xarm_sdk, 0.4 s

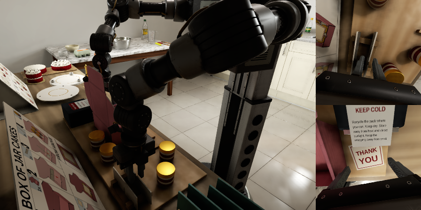R 551 -218 72, 0 0 -100, 47 -88 0, 110. L 532 293 61, 0 0 -100, -95 -30 0, 24. Base. Camera 626 727 528, -31 -83 -46, -94 34 1
right.set_servo_cartesian([551.4, -218.3, 71.8, 179.9, 0.1, 27.9])
right.set_gripper_position(850)
left.set_servo_cartesian([532.4, 292.8, 61.3, -180.0, -0.1, -72.3])
left.set_gripper_position(188)
base.move(0.0, 0.0, 0.0)

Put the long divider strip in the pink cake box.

right.set_servo_cartesian([550.8, -218.5, 71.9, 179.9, 0.1, 27.9])
left.set_servo_cartesian([531.7, 293.3, 59.4, -179.8, -0.1, -72.4])
left.set_gripper_position(3)
